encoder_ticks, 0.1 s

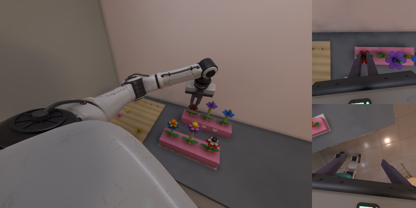R joints -29 130 54 112 128 -92 51, 366 -246 339, 0 0 -100, 0 -100 0, 128. L joints 70 38 -59 78 55 -98 65, 607 310 133, 23 16 -96, 57 -82 0, 17. Torso joints 391. Base. Head 51 40. Camera 124 66 551, 48 60 -64, 78 -63 0
1718,3529,2667,3322,3509,1004,2625,128,2841,2475,1376,2936,2673,939,2793,17,391,0,0,2048,2629,2500

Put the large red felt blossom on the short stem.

1718,3529,2667,3322,3509,1004,2625,128,2841,2476,1376,2938,2673,939,2794,25,391,0,0,2048,2629,2500
